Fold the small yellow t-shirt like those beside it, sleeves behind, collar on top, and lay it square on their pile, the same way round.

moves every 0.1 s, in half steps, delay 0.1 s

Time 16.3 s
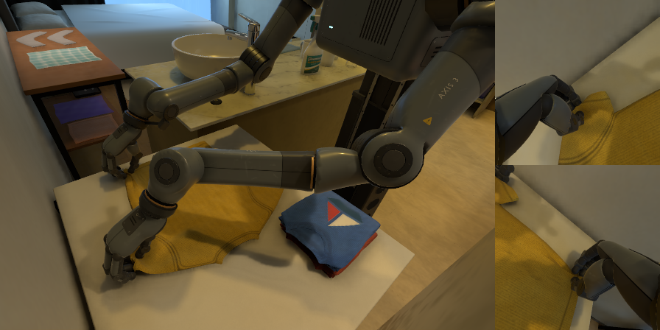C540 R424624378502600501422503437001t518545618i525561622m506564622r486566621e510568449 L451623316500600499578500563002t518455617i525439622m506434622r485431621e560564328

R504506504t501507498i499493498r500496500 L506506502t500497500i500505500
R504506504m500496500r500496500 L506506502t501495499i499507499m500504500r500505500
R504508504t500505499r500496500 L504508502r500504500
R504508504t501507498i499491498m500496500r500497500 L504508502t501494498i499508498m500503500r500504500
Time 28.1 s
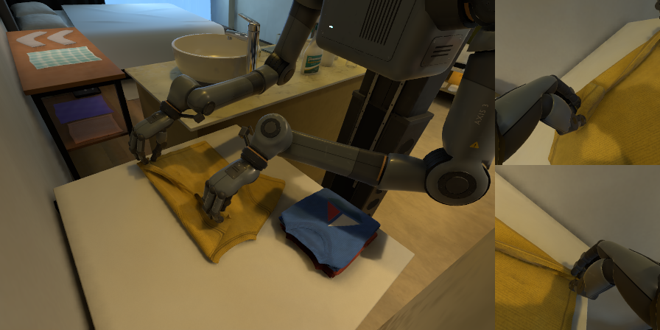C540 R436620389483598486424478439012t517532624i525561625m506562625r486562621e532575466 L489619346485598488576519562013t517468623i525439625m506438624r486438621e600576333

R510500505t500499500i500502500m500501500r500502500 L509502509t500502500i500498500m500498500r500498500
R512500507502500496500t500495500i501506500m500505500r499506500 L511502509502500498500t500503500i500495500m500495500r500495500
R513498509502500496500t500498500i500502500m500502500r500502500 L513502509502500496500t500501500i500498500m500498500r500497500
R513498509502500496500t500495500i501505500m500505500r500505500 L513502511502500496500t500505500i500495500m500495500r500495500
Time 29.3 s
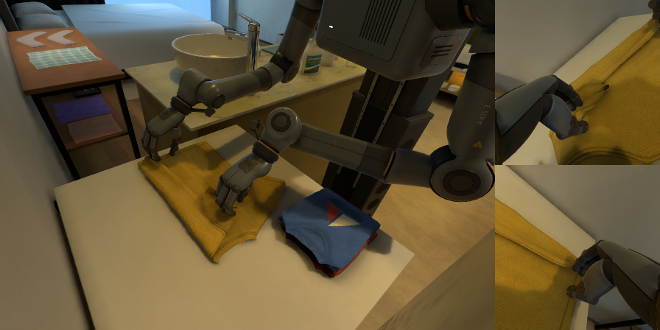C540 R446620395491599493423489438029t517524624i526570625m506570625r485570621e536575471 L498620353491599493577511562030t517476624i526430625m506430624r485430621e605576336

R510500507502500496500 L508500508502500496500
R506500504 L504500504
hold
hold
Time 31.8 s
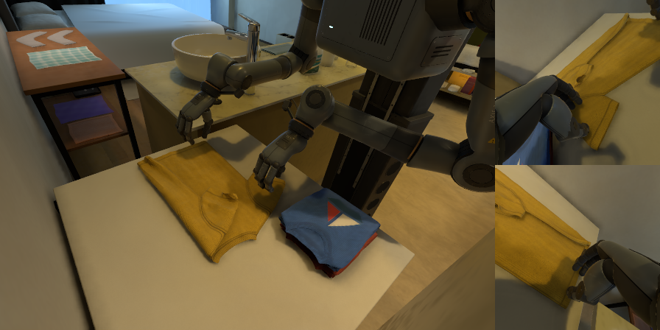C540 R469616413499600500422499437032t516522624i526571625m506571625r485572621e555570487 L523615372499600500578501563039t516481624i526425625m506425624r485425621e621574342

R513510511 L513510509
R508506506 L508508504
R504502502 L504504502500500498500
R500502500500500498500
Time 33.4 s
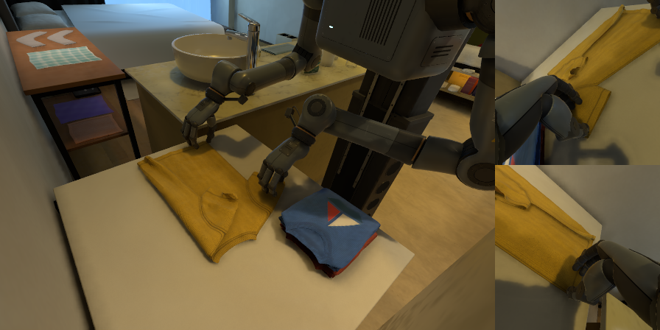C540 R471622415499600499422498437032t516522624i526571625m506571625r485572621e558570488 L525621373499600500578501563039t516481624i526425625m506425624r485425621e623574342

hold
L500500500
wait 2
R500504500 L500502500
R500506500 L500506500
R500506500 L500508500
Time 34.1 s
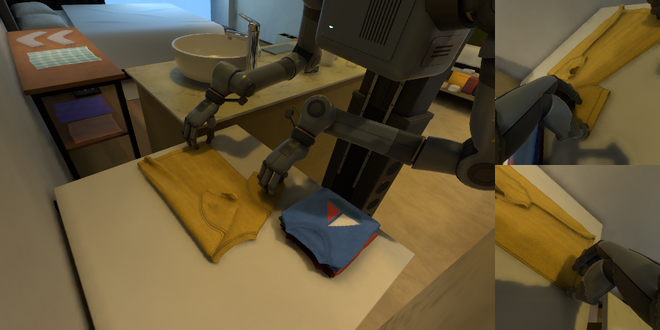C540 R471623415499600499422499437032t516522624i526571625m506571625r485572621e558570488 L525622373499600500578501563039t516481624i526425625m506425624r485425621e623574342

R500506500 L500508500
R500506500 Lt501500500
R500508500 Li500499500
R500508500m500501500 L500506500
hold
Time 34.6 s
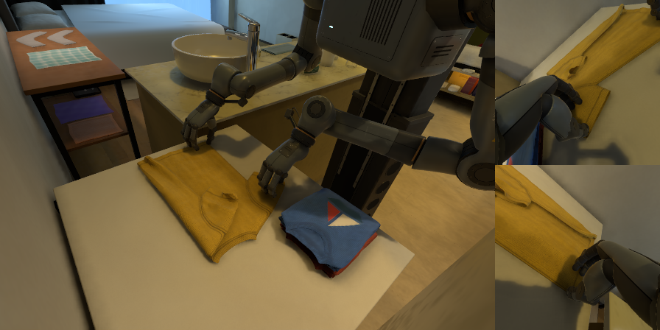C540 R471623415498600499422498437032t516522623i526571625m506571625r485572621e558570487 L525622373499600500578500563039t516481623i526425625m506425624r485425621e623574342

Rt501500500 Lm500499500
Lt502501500
hold
Lt502501501
hold
Lm500500501
R500508500
R498508498t501502500i500498500m500499500r500498500 L498506498t501498500i500502500m500502500r500502500
Rt501505500i500497500r501494500 L496506498t500495500m500501500r501506500
R498508498t501511498i500494499m500498499 L496506496t501489498i500506499m500503499
R498506498t502520495i499490497m500495498r500495500 L496506496t502480495i499510498m500505498r500504500
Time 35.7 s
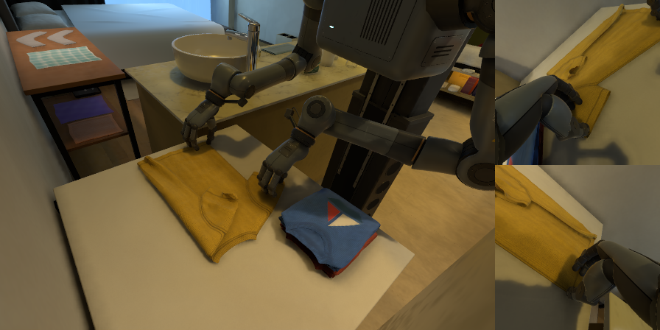C540 R471623415499600499422498437032t516522624i526570625m506570624r485569621e558570487 L525622373499600500578500563038t517481624i526426625m506426625r485427621e622574342

R496506498t503525492i499487496m500492498r500497500 L496506496t502473492i499514497m500508498r500503500
Rt502519494i499489497 L496504496t502478493i499513497m500508499r500503500
R498504500t501512496i499492498m500495500r500497500 L498504498t501486495i499510497m500507499r500504500
R498504500t501509497i499492498m500496500r500496500 L498504498t501493498i499507498m500505499r500505500
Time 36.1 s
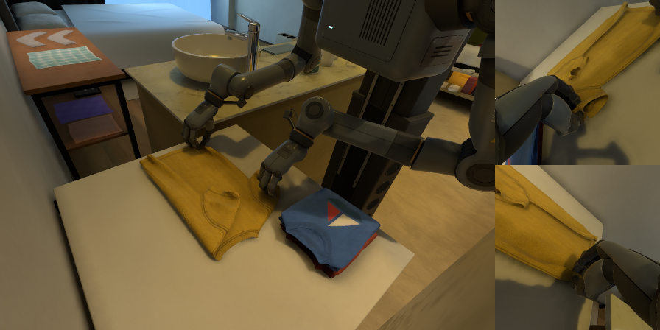C540 R470624414499600499422498437002t519543618i525560622m506563622r486564621e557570487 L524622372499600500578500563002t519455617i525439622m506434623r486432621e622574342

R498506498t501510496i499491498m500495500r500496500 L496504498t501493498i499508498m500505499r500505500
R498506498i499490497m500495499r500496500 L496504496m500504500r500504500
R498506498t501512495i499489497m500495499 L496506496t501491497i499510498m500504500r500503500
Rt501513495m500495499r500497500 Lt501490496i499511497m500504499r500503500
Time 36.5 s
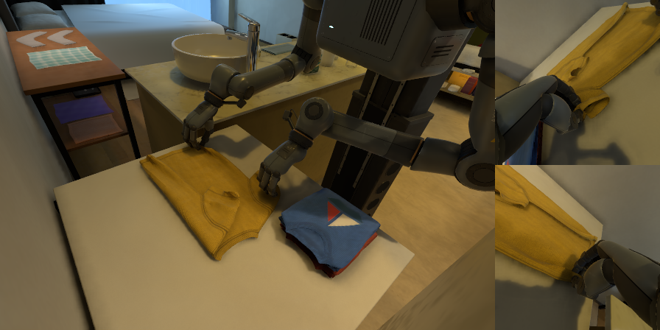C540 R470624414498600499422498437000t518543619i525559623m506560623r486560621e557570487 L523622372499600500578501563000t518454618i525440623m506439622r486438621e622574342

R498508498t501514494i499489496 L496506496t501488495m500504499r500503500
R496508498t502516493i499488495m500494498r500498500 Lt501487495i499512496m500504499r500503500
L496508496m500504499
Rr500499500 Lt502486494i499512496m500504499r500502500
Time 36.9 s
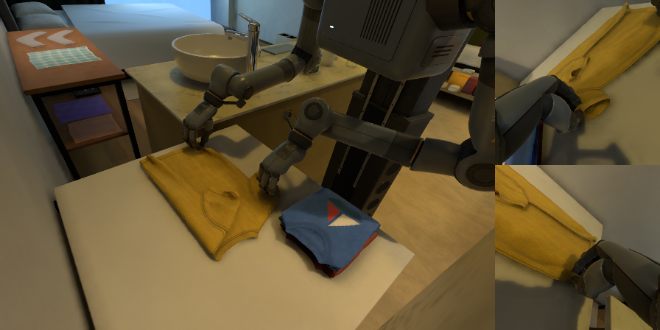C540 R469624414498600499422498437000t518543620i525558623m506559623r487557621e556571486 L523622371499600500578501563000t518455619i525441623m506441622r486442621e621574342

R498506500i499487495 L498506498i499513496m500505499
Rt502517493r500499500 Lt502485493r500502500
Lm500505498
Rm500494498 Lt502484493i499514495m500506498r500502500
R500508500i499486495r500499500
Rt502517492 Lt502483493
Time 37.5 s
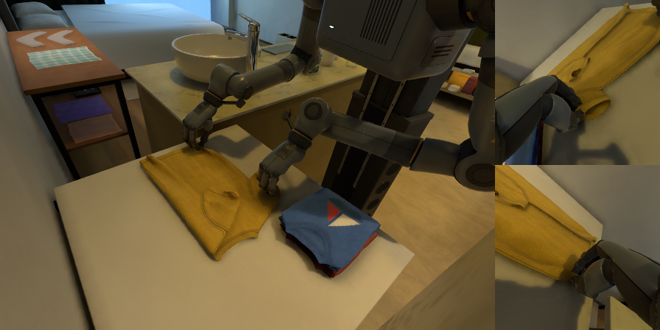C540 R469623414498600499422498437000t518543620i525559624m506558623r487555621e556571486 L522622371499600500578501563000t518455620i525442624m506443624r487446621e621574342

Rm500494498
Rt502518492i499485495 Lt502482492i499514494r500501500
Li499515494m500507497
Rm500493498r500499500 L500506498
R500508500t502519491i499485494m500493497 L500502498
R500506500502502498500r500499500 L498498498498500498500
R500502500t502520491m500493497r500499500 L498492498
R498500500 L498486498500500498500r500501500
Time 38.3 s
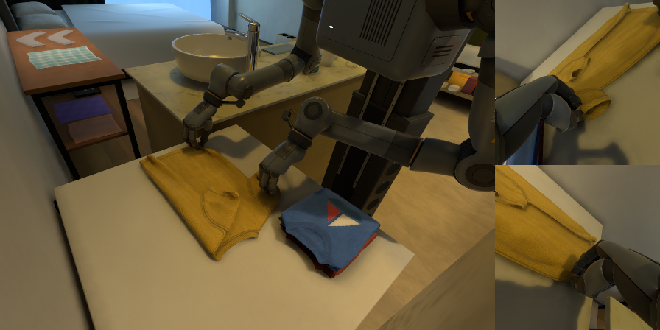C540 R469623414498600499422498437000t518542621i524558624m506557624r487554621e556571486 L522622371499600499578501563000t518455620i525442624m506442624r487446621e621574342

R498496500502500498500 L496480498502500496500
R498492500502500496500i499484494 L494476498
R496490498r500499500 L492472496502500498500
R496488498502500498500 L491470491502500498500
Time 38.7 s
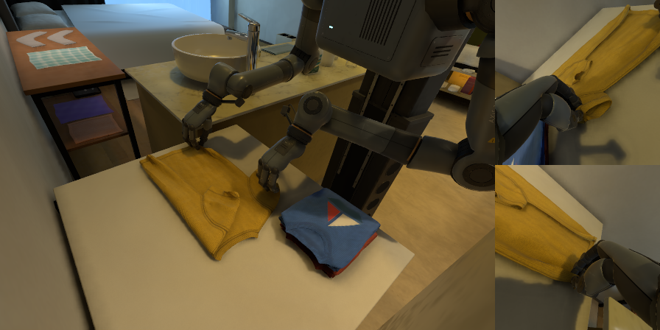C540 R469622413500600500422500438000t518543621i524558625m506557624r487553621e555571486 L522617370501600500578499563000t517455620i525441624m506442624r487447621e620575343

R496488498502500496500t503521491m500492497 L487470489502500498500
R496490496502500496500 L485472489502500498500
R494490496i499483493 L485474489502500496500
R492490496502500498500r500499500 L483476485
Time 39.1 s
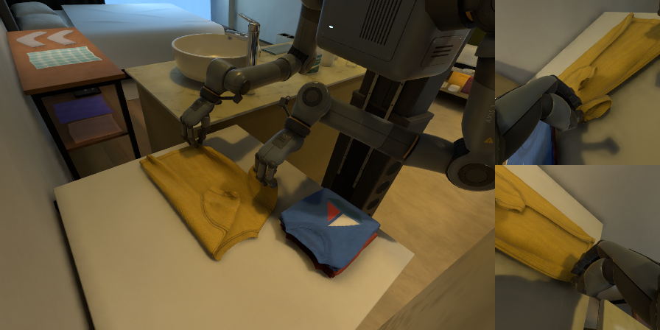C540 R468620413502600502422503438000t518543621i524558625m506557624r487552621e553571485 L519612368503600502578497563000t517455620i525441624m506442624r487447621e618575343

R492490498502500496500t503521490m500491496 L481478485502500498500
R494492496502500496500 L479480483502500498500
R492492496502500498500 L479484483502500496500
R492494496502500498500 L477486483e472504492
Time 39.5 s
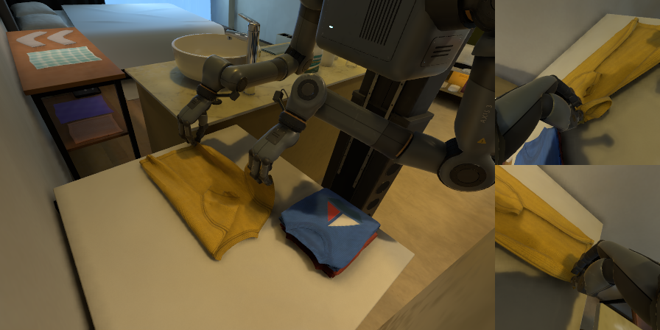C540 R467618412504600503422505438000t518543622i524558625m506557625r487551621e550572484 L515607365505600503578494562000t517455620i525441624m506442624r487447621e614576343

R492496496502500498500 L477488481502500498500
R492496496502500498500 L477492479502500498500
R492496496502500496500 L477496481502498498500
R492498496502500496500 L477498481
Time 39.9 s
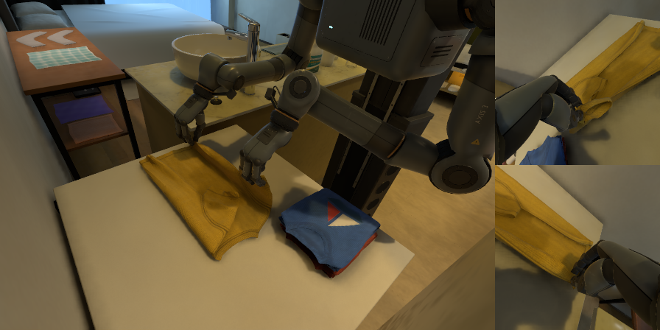C540 R465617411506600505422507438000t518543622i524558625m506557625r487551621e547572483 L510604361507600505578492562000t517455620i525441624m506442624r487447621e609577342

R492500496502500498500 L477502481502500498500
R492500496502500498500 L477506481502500496500
R492500494502500498500 L477508483
R492502494502500496500 L479510483502500498500
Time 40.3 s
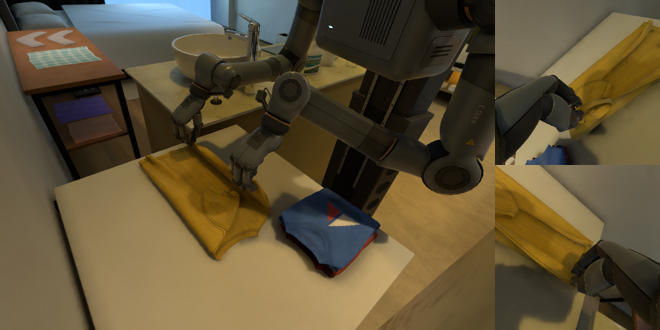C540 R463617410508599507422510438000t518543622i524558625m506557625r487551621e543573481 L505605356509599506577489563000t517455620i525442624m506442624r487447621e603578342

R494506496502500496500 L481514485502500498500
R494506498502500498500 L483516485502500498500
R494506496502500498500 L485518485502500498500
R494506496502500498500 L487522487502500498500
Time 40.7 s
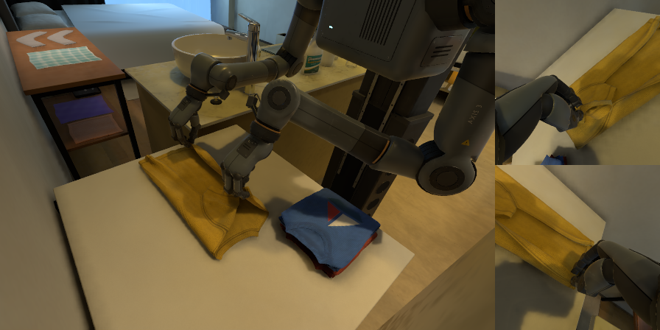C540 R462618409510599508422513438000t518543622i524558625m506557625r487551621e541573480 L501608354510599508577487562000t517455620i525442624m506442624r487447621e600578341

R496508498502500496500 L489524489502500498500
R496508498t503522490 L491526491502500498500
R496508498502500498500 L492526494
R498508500502500498500 L494524494500500498500
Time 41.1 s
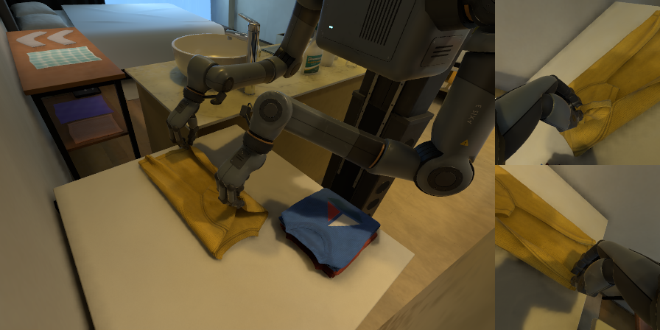C540 R461619409512599509423515438000t518543622i524558625m506557625r487551621e539573479 L499613351512599510577484562000t517455620i525442624m506443624r487447621e599578341

R500508500502500498500i499482493r500499500 L498520496
R500506500 L498516498502500498500
R500504500 L500512500
R500504500m500491496 L500510500
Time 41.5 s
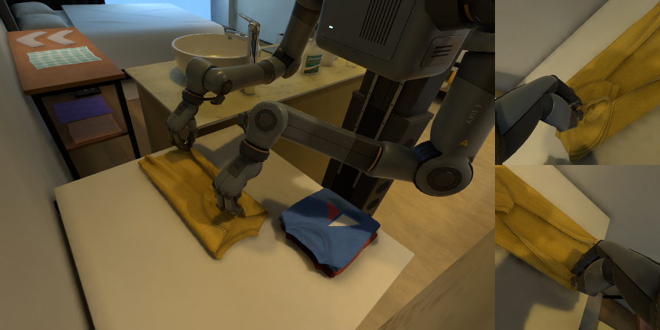C540 R461621409513599511423517439000t518543622i524558625m506557625r487551621e538574478 L498618350514598510577483562000t517455620i525442624m506443624r487447621e598578341

hold
R500502500500500498500
R500500500i498482492
Rt503523489
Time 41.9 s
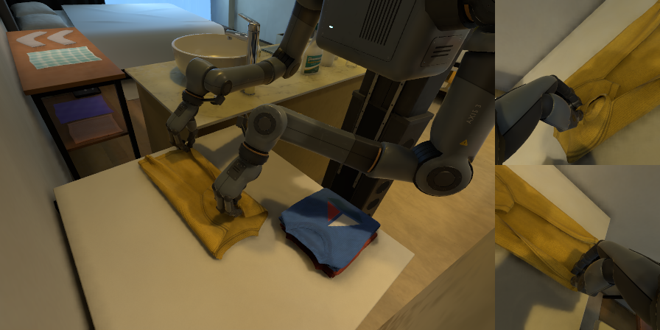C540 R461621409514598511423518439000t518543622i524558625m506556625r487550621e538574478 L498619350514598510577483562000t517455620i525442624m506443624r487447621e598578341

hold
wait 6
R498498500 L498498498
R498496498 L496496498
R496494496 L492492496
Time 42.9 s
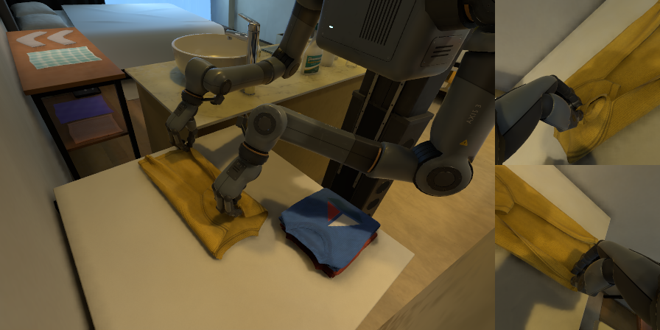C540 R460621409514598511423518439000t518543622i524558625m506556625r487550621e538574478 L498618350514598510577483562000t517455620i525442624m506443624r487447621e598578341

R494494494 L490492493
R492494494 L491492491
R492496496500498502500 L491494491e491498489
R492498496 L489496491
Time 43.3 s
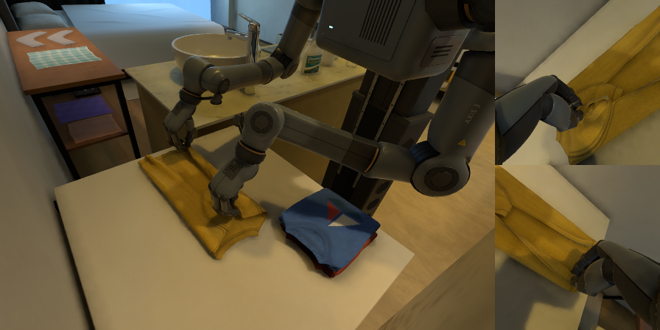C540 R459620407514598511423518438000t518543622i524558625m506556625r487550621e537574477 L496617349514598510577483562000t517455620i525442624m506443624r487447621e596577340

R492500494 L489500491
R491502491 L489502491
R490504493 L491502489
R494504496 L492502492
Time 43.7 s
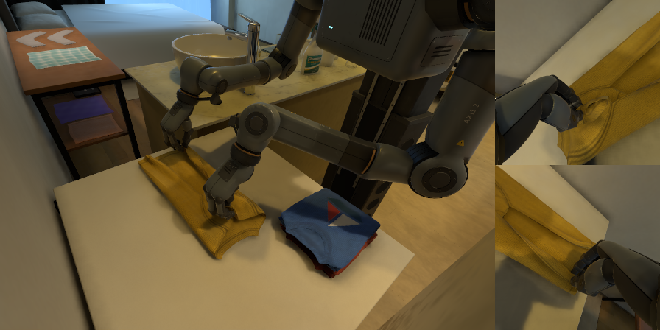C540 R457620406513599511423517438000t518543622i524558625m506556625r487550621e534574476 L493617347514598510577483562000t517455620i525442624m506443624r487447621e594577338

R496502496 L494502496
L496502498
hold
L500500500
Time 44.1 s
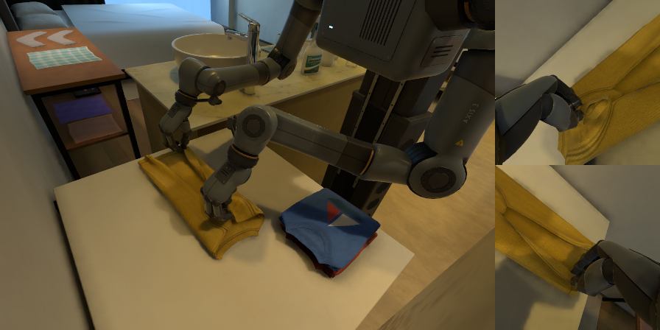C540 R456620405513599511423517438000t518543622i524558625m506556625r487550621e534574475 L492617346514598510577483562000t517455620i525442624m506443624r487447621e593577338

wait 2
R498500498 L498500498500500502500
R496500496498502502500 L496500498500500504500
R496498494496502506500t502516493i499486495m500494497r500502500 L494500496496500508500t502489495i499512496m500505498r500498500
R496498496494500508500t500503499i500494498m500498499r499506500 L494500496494500508500t500502501i500504499m500500499r499494500
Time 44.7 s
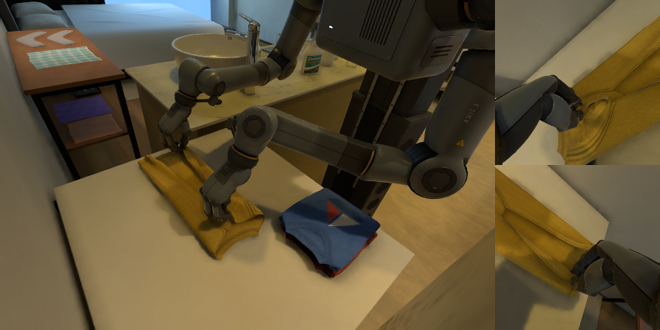C540 R456620405512599510423515438000t518543622i524558625m506557625r487550621e534574475 L491617346512599510577485562000t517455620i525442624m506442624r487447621e593577338

R496498494494498508500t499491501i500503499m500505499r499507500 L494500496494500508500t499512503i500498500m500496501r499493500
R496500494494500508500t499492502i500501500m500502500r499506500 L492500496493500510500t499513503m500497501r499494500
R494502492493500510500t499486502i501507500m500508500r499508500 L492500494493500510500t500516502i501493500m500493501r499493500
R494500492491500509500t500494501i500503500m500503500r500505500 L490500493491500509500t500506501i500497500m500498500r500497500
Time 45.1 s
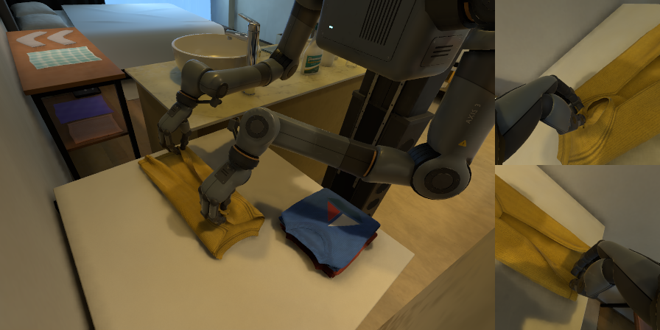C540 R455620403506600505422508438008t517535623i525559625m506560624r486558621e536574475 L489617344505600505578493562010t517466623i525440624m506439625r486440621e594577337

R493500490491500509500t500492500i501507500m500507500r499509500 L488500493491500509500t500506500i501493500m500494500r499494500
R491500489493500510500t500500499i500501500m500501500r500502500 L487500491494500508500t500501500i500497500m500498500r500497500
R489500487494500508500t500495500i501506500m500506500r499506500 L485500489494500508500t500505500i501494500m500494500r499494500
R487500485494500508500t500495500r500505500 L483500487493500510500
